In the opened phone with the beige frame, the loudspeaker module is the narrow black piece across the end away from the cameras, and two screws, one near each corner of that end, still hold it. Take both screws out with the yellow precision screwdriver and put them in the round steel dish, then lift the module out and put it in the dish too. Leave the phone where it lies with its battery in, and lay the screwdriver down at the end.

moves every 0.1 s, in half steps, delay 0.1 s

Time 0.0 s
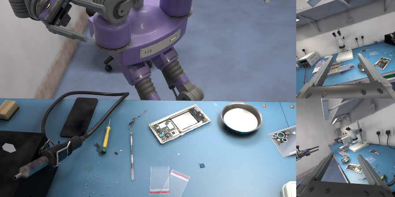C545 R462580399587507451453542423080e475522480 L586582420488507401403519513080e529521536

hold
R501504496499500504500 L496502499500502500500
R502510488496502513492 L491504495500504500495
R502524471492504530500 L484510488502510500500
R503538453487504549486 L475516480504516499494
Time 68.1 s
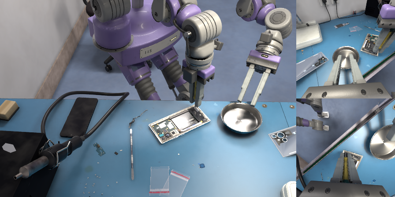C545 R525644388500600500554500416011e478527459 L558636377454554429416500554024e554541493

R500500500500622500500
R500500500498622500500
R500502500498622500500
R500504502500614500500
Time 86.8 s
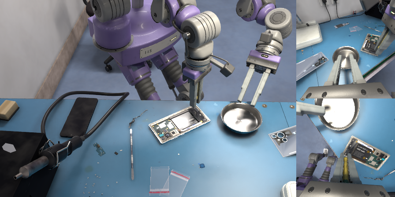C545 R525645388500600500432500427011e478527459 L558636377454554429416500554024e554541493

R500506500500404500500
R500506500500382500500
R500506500500376500500
R500506500500374500500
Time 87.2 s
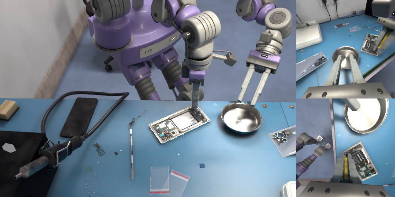C545 R525645388500600500491500400011e478527459 L558636377454554429416500554024e554541493

R500506500500374500500
R500506500500376500500
R500506500500376500500
R500506500500374502500
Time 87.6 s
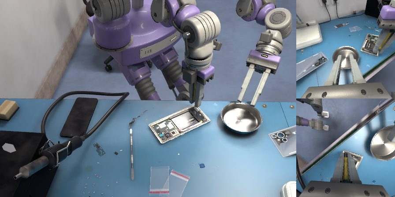C545 R525645388500600500573500431011e478527459 L558636377454554429416500554024e554541493

R500506500500374502500
R500506500500376500500
R500506500502376500500
R500506500500374500500
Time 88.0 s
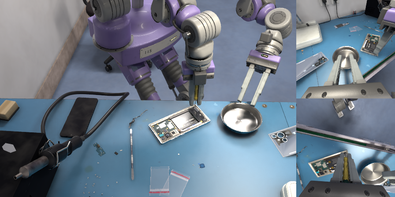C545 R525645388500600500599500514011e478527459 L558636377454554429416500554024e554541493

R500506500500374500500
R500506500500376500500
R500506500500376502500
R500506500500374502500
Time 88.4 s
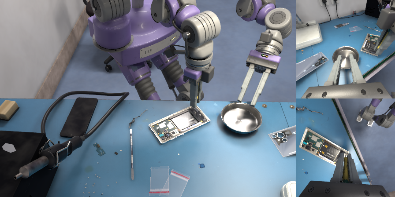C545 R525645388500600500551500586011e478527459 L558636377454554429416500554024e554541493

R500506500500374500500
R500506500500376500500
R500506500500376500500
R500506500500374500500
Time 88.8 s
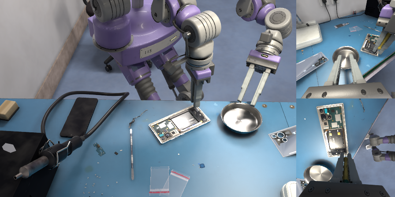C545 R525645388500600500464500593011e478527459 L558636377454554429416500554024e554541493

R500506500500374500500
R500506500500376500500
R500506500500376500500
R500506500502374500500
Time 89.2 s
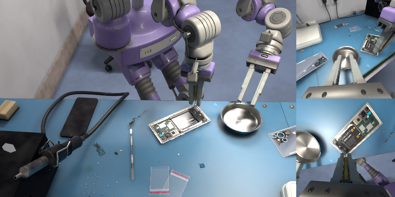C545 R525645388500600500404500530011e478527459 L558636377454554429416500554024e554541493

R500506500502382500500
R500506500500424500500
hold
hold
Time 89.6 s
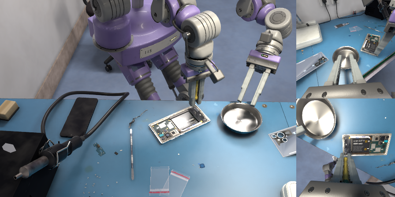C545 R525645388500600500406500465011e478527459 L558636377454554429416500554024e554541493

hold
R500500500
R500496500500506500500
R500494500500548500500
R500496500500594500500
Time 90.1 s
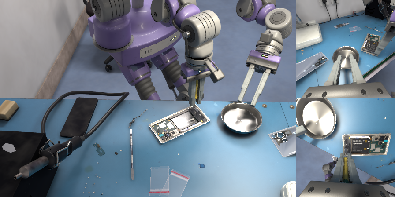C545 R525644388500600500405500470011e478527460 L558636377454554429416500554024e554541493

R500500500500616500500
R500500500500622500500
R500500500500622500500
R500500500500622500500
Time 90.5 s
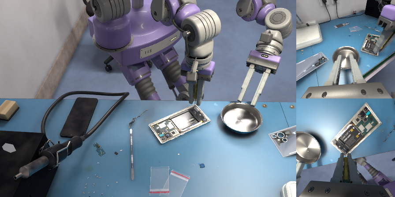C545 R525644388500600500414500552011e478527460 L558636377454554429416500554024e554541493

R500500500500622500500
R500500500500622500500
R500500500500622500500
R500500500500622500500
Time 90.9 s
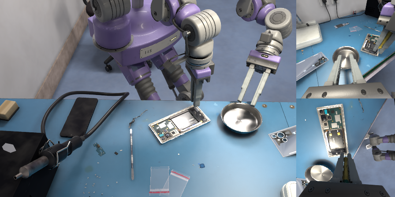C545 R525644388500600500487500599011e478527460 L558636377454554429416500554024e554541493

R502500500500622500500
R502500500500622500500
R500500500500622500500
R500500500500624500500
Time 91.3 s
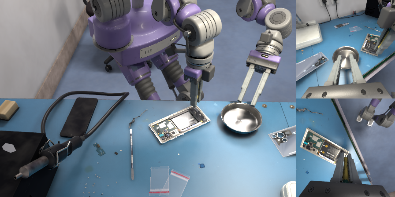C545 R525644388500600500569500572011e478527460 L558636377454554429416500554024e554541493

R500500500500624500500
R500500500500622500500
R500500500500622500500
R500500500500622498500
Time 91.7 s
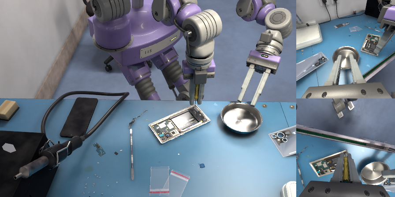C545 R525644388499600500600501490011e478527459 L558636377454554429416500554024e554541493

R500500500500622498500
R498500500500622500500
R498500500500622500500
R500500498500622500500
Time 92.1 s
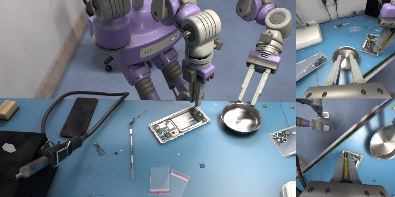C545 R525644388500600500554500416011e478527460 L558636377454554429416500554024e554541493

R500500500500622500500
R500500500500622500500
R500502500500622500500
R500504500500614500500
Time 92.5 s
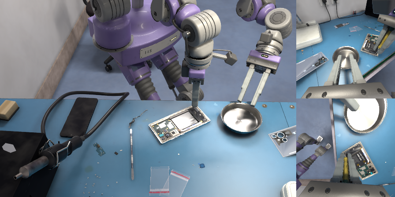C545 R525644388500600500468500405011e478527460 L558636377454554429416500554024e554541493

R500506500500574500500
R500506500500520500500
R500504500500454500500
R500504500500404500500
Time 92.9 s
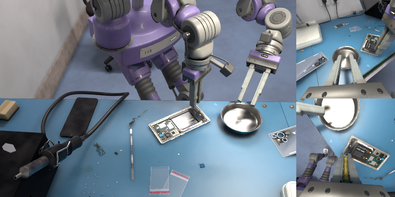C545 R525645388500600500442500419011e478527459 L558636377454554429416500554024e554541493

R500504500500382500500
R500504500500376500500
R500504500500374500500
R500504500500374500500
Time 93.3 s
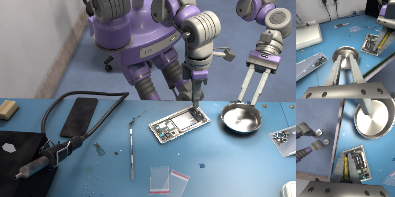C545 R525645388500600500514500401011e478527459 L558636377454554429416500554024e554541493

R500504500500376502500
R500504500500376502500
R500504500500374500500
R500504500500374500500
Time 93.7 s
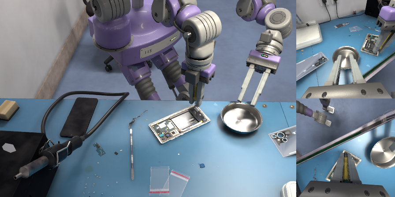C545 R525645388500600500591500460011e478527459 L558636377454554429416500554024e554541493

R500504500500376500500
R500504500500376500500
R500504500500376500500
R500504500500374502500
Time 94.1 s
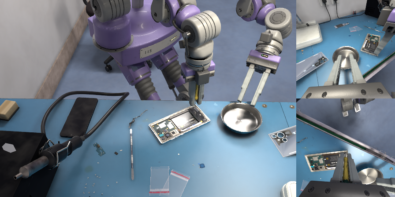C545 R525645388500600500593500536011e478527459 L558636377454554429416500554024e554541493

R500504500500374502500
R500504498500374500500
R500504498500376500500
R500504500500376500500
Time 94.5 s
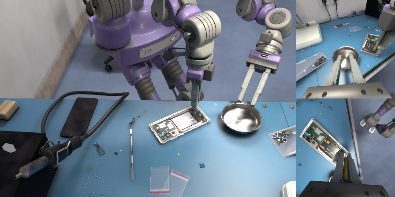C545 R525645388500600500529500596011e478527459 L558636377454554429416500554024e554541493

R500506500500376500500
R500506500500374500500
R500504500500374500500
R500504500500376500500
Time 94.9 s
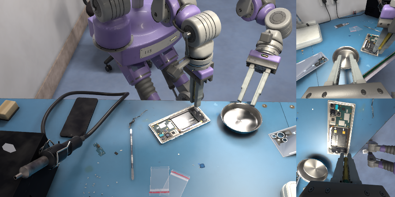C545 R525645388500600500443500582011e478527459 L558636377454554429416500554024e554541493

R500506500500376500500
R500506500500374500500
R500504498500374500500
R500504498500384500500
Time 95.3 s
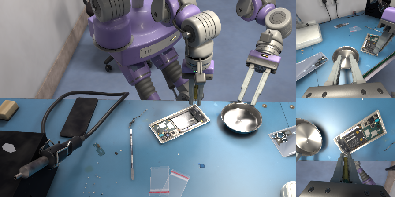C545 R525645388500600500400500507011e478527459 L558636377454554429416500554024e554541493

R500502500500426500500
R500498500500470500500
R500494500
R500492500
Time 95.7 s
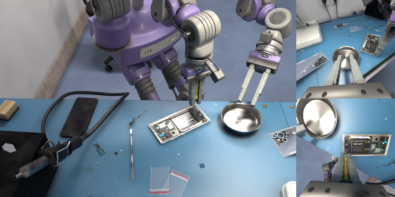C545 R525644388500600500407500464011e478527459 L558636377454554429416500554024e554541493

R500488500
R500484500
R500488500
hold
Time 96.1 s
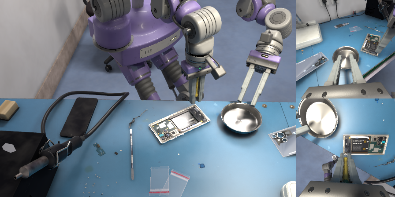C545 R525642388500600500407500463011e477526461 L558636377454554429416500554024e554541493

hold
hold
R504490497 L502504498500500500497
R511478494500502500500 L501510494498500500492
R528466488500510500500 L498520490496500503500
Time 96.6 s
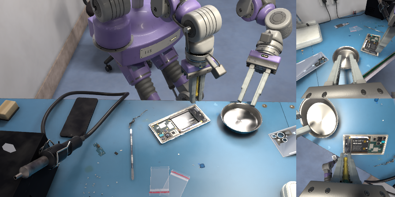C545 R525641388500600500407500463011e477526461 L558636377454554429416500554024e554541493

R543462479500520500500 L498526486494500503500
R554474471500538500500 L498528484494500503500
R562490468500556500500 L496528488496500503500
R566500468500564500500 L495522493
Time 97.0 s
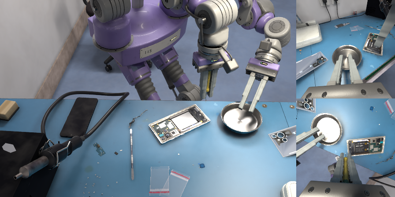C545 R533634384500600500402500479011e479527459 L558641374453551428416500554016e556545489

R566500468500564500500 L497516494
R564500468500564498500 L497508496
R562502468500562498500
R553504474498554500500
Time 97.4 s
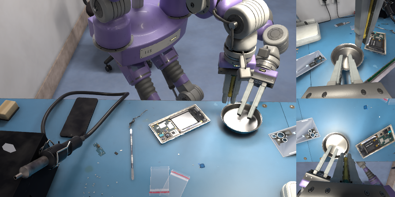C545 R547634377500600500403500525011e487533451 L557645373453550427416500554016e556548486

R542508481498540500500
R525516492500524500500
R510524500
R505526503
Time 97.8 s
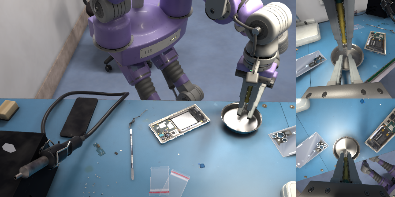C545 R556636372500600500415500553011e492538446 L557645373453550427416500554016e556548486

R503520504
R500512502
hold
hold
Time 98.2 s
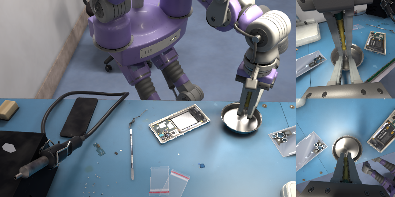C545 R557640373500600500416499554011e493539445 L557645373453550427416500554016e556548486

hold
hold
hold
hold
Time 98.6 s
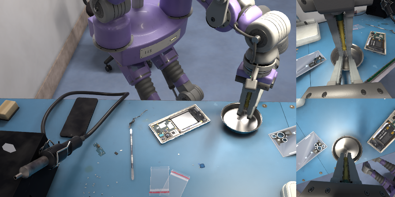C545 R557640373500600500416499554011e493539445 L557645373453550427416500554016e556548486

hold
hold
hold
hold
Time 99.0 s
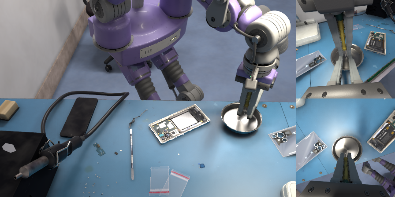C545 R557640373500600500416499554011e493539445 L557645373453550427416500554016e556548486

hold
hold
hold
hold
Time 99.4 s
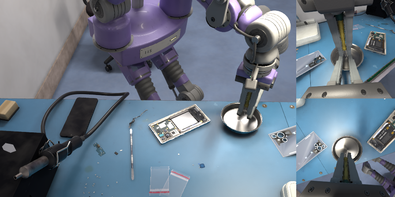C545 R557640373500600500416499554011e493539445 L557645373453550427416500554016e556548486

hold
hold
hold
L500500500500500500484
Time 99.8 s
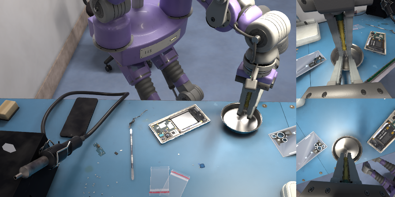C545 R557640373500600500416499554011e493539445 L557645373453550427416500554016e556548486

hold
hold
hold
hold
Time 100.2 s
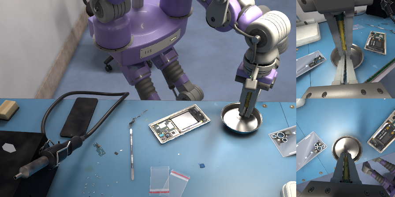C545 R557640373500600500416500554011e493539445 L557645373453550427416500554002e556548486

hold
hold
hold
hold
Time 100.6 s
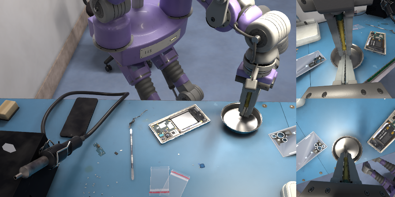C545 R557640373500600500416500554011e493539445 L557645373453550427416500554001e556548486

R500488500
R500476500500502500500
R496462503502512498500
R492456503502524498500 L500504500500500500514
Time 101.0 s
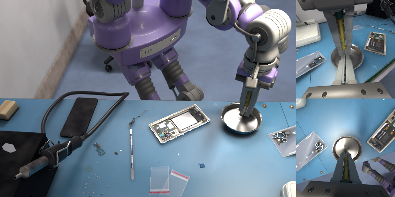C545 R557638373500600500416499554011e493539446 L557644373453550427416500554001e556547486

R482474503506546497500 L500502500
R476494504510566496500
R472502502512578496500 L500502500
R470504505512582498500
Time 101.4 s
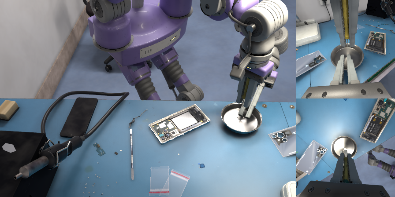C545 R554633374503600504437499578011e490536447 L557645373453550427416500554015e556548486

R470504505514584498500
R470504505516584500500
R470502503516584500500 L500496500
R470502505516582502500 L502492502
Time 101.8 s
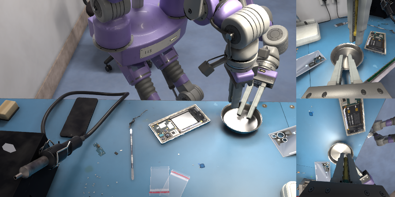C545 R547633375509599511494490599011e486535448 L557645373453550427416500554015e556548486

R470502505519582503500 L503484504
R470502505519582503500 L501476504502500500505
R470504503519582503500 L491470505504506497500
R470504505521582503500 L477470510505512493517
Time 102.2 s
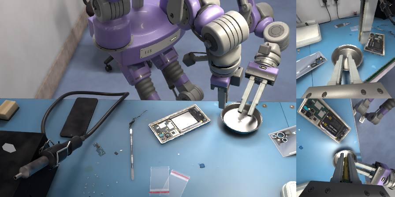C545 R541634375516597516552478583011e483533448 L557642373453550427416500554015e556546488

R472502504523582505500 L462480514507520491500
R470502503525582506500 L448494516510528488512
R470502503525582506500 L442500517512532486500
R472502502525580506500 L440500517514532486512
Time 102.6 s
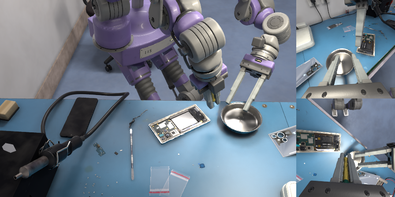C545 R535634376524595520589471534011e480532449 L550638376447557437425502566044e553542490

R470502503527580506500 L440498517514532486500
R470502503529580506500 L442498517512532486510
R472504502531580505500 L448500516510530488500
R472502502531578505500 L456504515510526488500
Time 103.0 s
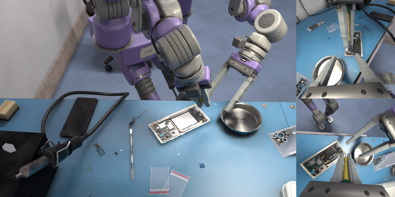C545 R528635377532592522592474472011e477531449 L537637380441568457442502582067e549542490

R472502502531576507500 L465514509509518493500
R474506502531572507500 L474524504505512495500
R480522503527560506500 L486528498
R488536504521544503500 L491528497500502500503
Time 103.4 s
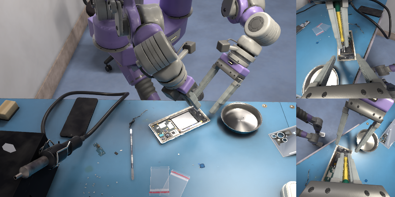C545 R522636377542588522558493419011e475530449 L529641382440574470456500590066e547544486

R497538505512524502500 L496520499
R500530502506510501500 L498512498
R502516502
R500506500
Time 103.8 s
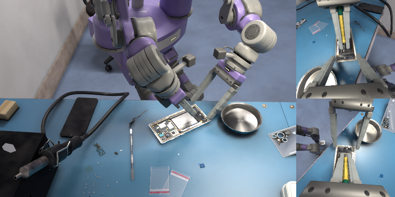C545 R521643378545587523545500410011e475532446 L528645381440574470456500590069e547545485

hold
hold
hold
hold
